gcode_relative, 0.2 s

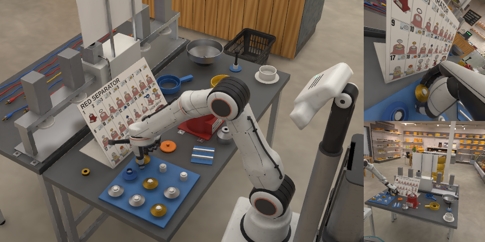R 611 -177 794, 0 -1 -100, 38 -92 1, 53, tips 22 28 177, 34 103 178, 9 103 178, -14 57 90, -30 56 81. Base. Camera -19 950 2086, 29 -71 -65, -93 -38 0

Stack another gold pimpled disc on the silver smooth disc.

G91 G1 X0.0 Y0.0 Z0.0 A0.0 B0.0 C0.0 S38.5
M100 (ring) 0.1 0.4 -3.7
M100 (little) 0.3 1.1 -3.1
